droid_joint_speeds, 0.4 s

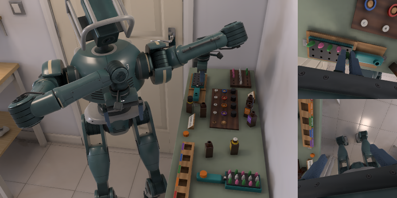R joints 107 12 -78 113 -68 97 -76, 288 20 242, 0 0 -100, 0 -100 0, 110. L joints 138 54 70 131 83 57 56, -102 478 69, -1 1 -100, 90 -43 -1, 10. Torso joints 373. Base. Camera 1098 -28 952, -78 14 -61, 23 97 -7

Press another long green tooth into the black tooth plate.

[0.00, 0.00, 0.00, 0.00, 0.00, 0.00, 0.00, 0.00, 0.04, 0.07, 0.08, -0.02, 0.11, -0.08, -0.06, 0.94, 0.000, 0.000, 0.000, 0.000]
